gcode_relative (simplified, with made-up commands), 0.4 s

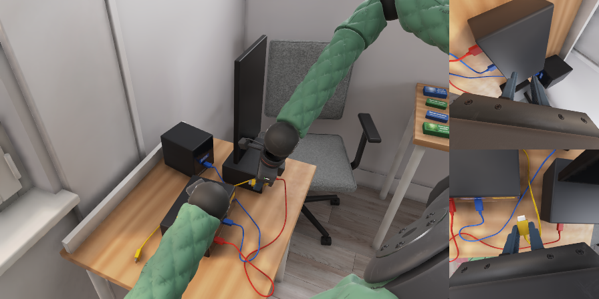R 604 -22 882, 30 4 -95, 65 -74 18, 20. L 617 164 910, 59 -33 -74, 80 11 59, 28. Base. Camera 89 499 1596, 62 -47 -63, -61 -79 -1

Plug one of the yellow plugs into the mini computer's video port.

T1 G91 G1 X-9.5 Y21.2 Z-11.8 A1.9 B-0.2 C-6.3 S0.2
T2 G91 G1 X11.2 Y47.7 Z3.2 A0.1 B9.8 C11.9 S33.2
